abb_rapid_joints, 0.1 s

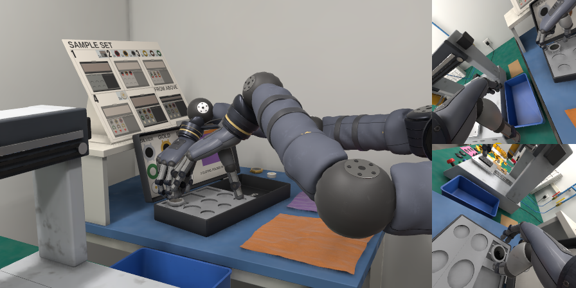R joints 75 51 -58 62 96 -75 -41, 650 -372 79, 0 0 -100, 68 73 0, 53, tips 15 13 124, 24 81 126, 6 81 125, -10 40 66, -22 39 60. L joints 89 5 -70 85 55 -91 58, 573 -87 165, 0 0 -100, -97 26 0, 96, tips 15 12 123, 21 -106 124, 4 -106 125, -13 -107 122, -28 -104 102. Torso joints 597. Base. Camera 584 754 432, -3 -98 -20, -100 3 0
T_ROB_R: MoveAbsJ [74.7,51.2,-57.6,62.2,95.8,-74.6,-41.4], vmax, fine, tool0;
T_ROB_R: g_MoveTo 52.9;
T_ROB_R: Set_thumb [15.0,13.0,124.5];
T_ROB_R: Set_index [23.9,80.9,125.7];
T_ROB_R: Set_middle [6.2,80.8,125.4];
T_ROB_R: Set_ring [-9.8,40.1,65.8];
T_ROB_R: Set_little [-21.6,39.2,59.7];
T_ROB_L: MoveAbsJ [89.0,5.5,-70.3,85.1,54.6,-91.1,58.1], vmax, fine, tool0;
T_ROB_L: g_MoveTo 96.0;
T_ROB_L: Set_thumb [15.1,12.0,123.1];
T_ROB_L: Set_index [21.1,-105.7,124.2];
T_ROB_L: Set_middle [4.0,-106.2,125.3];
T_ROB_L: Set_ring [-12.5,-106.9,121.5];
T_ROB_L: Set_little [-28.1,-104.4,102.2];
Set_torso [597.1];
Set_base [0.0,0.0,0.0];

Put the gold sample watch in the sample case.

T_ROB_R: MoveAbsJ [74.4,55.0,-57.1,69.2,95.1,-74.3,-35.0], vmax, fine, tool0;
T_ROB_R: g_MoveTo 57.3;
T_ROB_R: Set_thumb [15.0,11.2,124.5];
T_ROB_R: Set_index [23.9,82.1,125.7];
T_ROB_R: Set_middle [6.2,82.7,125.4];
T_ROB_R: Set_ring [-9.8,40.1,65.4];
T_ROB_R: Set_little [-21.4,39.2,59.7];
